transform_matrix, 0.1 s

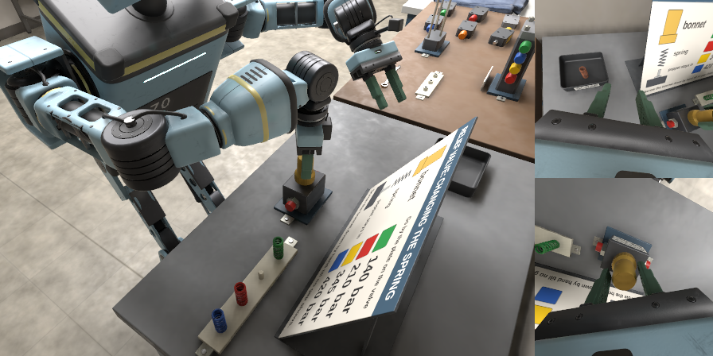R 488 58 116, -2 0 -100, -66 75 1, 46. L 551 287 189, 72 -24 -65, -31 -95 0, 44. Base. Camera 837 -422 646, -50 52 -69, 74 67 -4
right matrix: -0.747 -0.665 -0.017 0.488 -0.665 0.747 -0.005 0.058 0.016 0.008 -1.000 0.116; gripper: 0.046
left matrix: 0.617 -0.315 0.721 0.551 -0.207 -0.949 -0.237 0.287 0.759 -0.003 -0.651 0.189; gripper: 0.044
base: 0.000 0.000 0.000

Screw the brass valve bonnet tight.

right matrix: -0.738 -0.674 -0.013 0.488 -0.674 0.739 -0.007 0.058 0.014 0.004 -1.000 0.116
